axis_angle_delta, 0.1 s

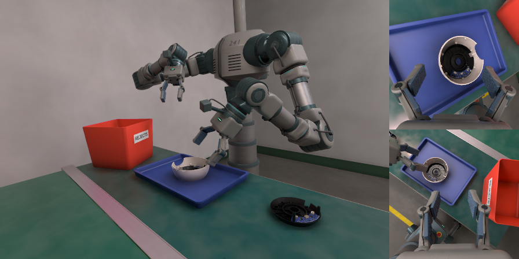R 403 24 240, 45 45 -77, 71 -71 0, 50. L 433 231 82, 49 -42 -76, -26 -91 33, 96. Camera 768 681 264, -56 -80 -19, -81 58 -6

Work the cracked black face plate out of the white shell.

right position: 0.0 -0.1 0.1; rotation: 0.53 -0.85 -0.01 0.4
left position: -0.2 1.0 0.2; rotation: 0.10 0.85 0.51 11.7
